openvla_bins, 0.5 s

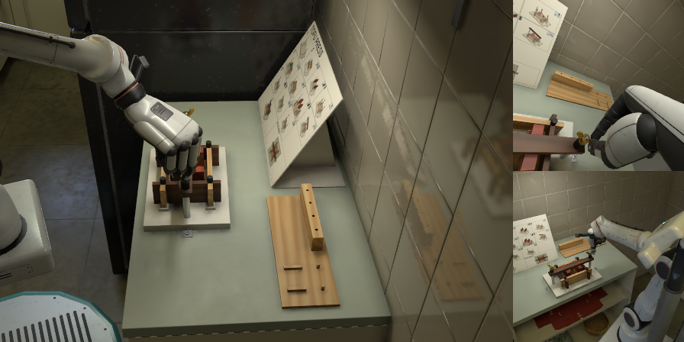R -162 7 1246, 3 80 60, 93 20 -32, 0, tips 21 56 176, 23 75 178, 9 64 89, -14 61 79, -31 59 72. Base. Camera 950, 3 -78 -62

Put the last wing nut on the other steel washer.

124 126 129 124 183 173 0 128 128 128 128 128 128 128 128 128 128 128 128 128 128 128 128 128 128
